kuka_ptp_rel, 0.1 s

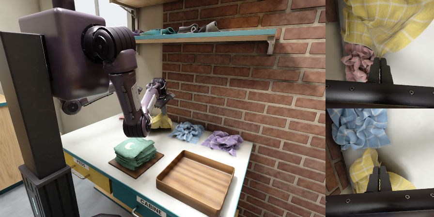R joints 9 4 -22 103 9 -93 -77, 528 -114 169, 32 0 -95, -95 0 -32, 2. L joints 7 3 -14 104 -11 -92 -65, 529 136 168, 33 0 -94, -94 0 -33, 2. Torso joints 853. Base. Camera -294 -652 530, 79 53 -32, 56 -83 1

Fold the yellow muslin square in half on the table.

R: PTP_REL {A1 -1.27, A2 1.67, A3 -0.49, A4 3.81, A5 0.14, A6 -0.38, A7 0.77}
R: GRIP(0.0)
L: PTP_REL {A1 -1.67, A2 1.54, A3 -0.44, A4 3.89, A5 -0.05, A6 0.13, A7 0.72}
L: GRIP(0.0)
